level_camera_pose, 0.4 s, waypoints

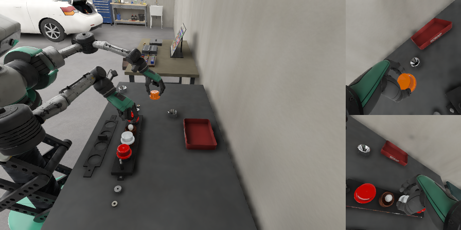R -177 476 620, 0 100 0, 97 -1 -24, 27, tips 15 26 125, 23 68 125, 6 68 125, -9 40 66, -21 39 59. L -79 473 867, -1 100 0, -100 -1 -2, 41, tips 15 -19 124, 24 -75 125, 6 -76 125, -10 -42 56, -22 -42 51. Base. Camera 596, 3 58 81, 100 -5 0
R456619405500600500597499476027t500500500i500500500m500500500r500500500l500500500 L480618467499600500400499498041t500500500i500500500m500500500r500500500l500500500 B500500500

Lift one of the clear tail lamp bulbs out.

R456623410501600501596499473028t500499500i500501500l500500501 L483638474500600501400500498027t502473493i499514497m500514496r499498499 B500499500
